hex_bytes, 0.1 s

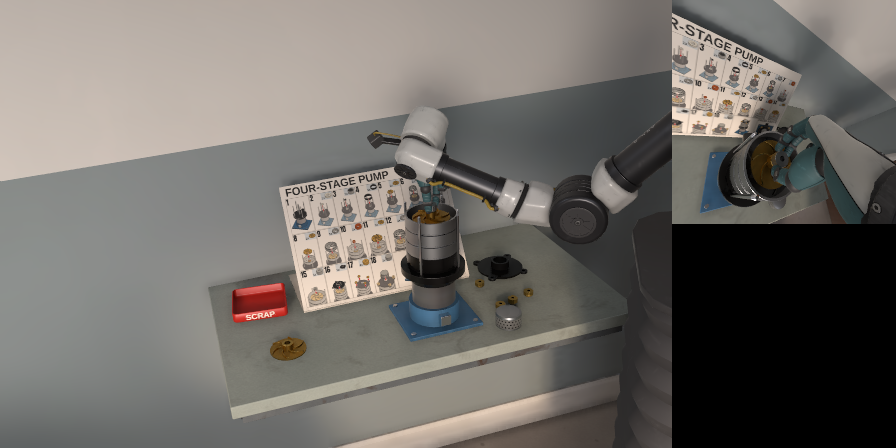R 144 599 1339, 0 100 -1, 29 1 96, 19, tips 15 28 124, 24 63 125, 7 63 125, -10 40 66, -21 39 60. Base. Camera 880, -4 43 90, 100 9 0

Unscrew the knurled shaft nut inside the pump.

8008008008087FA584FB28108837CD7F27BF7E68007BE7E68008007F3800800800800800800
